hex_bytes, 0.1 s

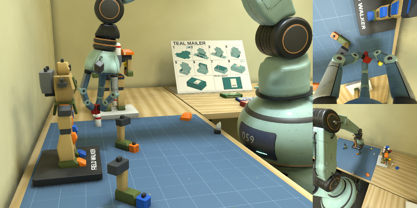R -158 196 806, -15 99 -1, -89 -13 43, 18, tips 0 -16 146, 15 9 147, -16 9 146. Base. Camera 1099, 0 23 97, 100 0 0

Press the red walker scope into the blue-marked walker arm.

8A96EA7BD7FD7F4815F9C800800800800800800800800800800800800
